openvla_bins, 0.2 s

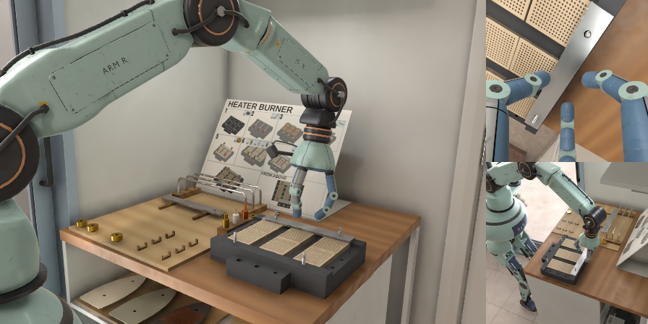R 133 104 964, -15 99 7, 58 3 81, 43, tips 0 -30 147, 24 14 147, -25 15 148. Base. Camera 405, 2 -97 -24

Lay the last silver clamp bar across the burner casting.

103 114 146 136 130 121 83 128 128 128 128 128 128 128 128 127 128 128 128
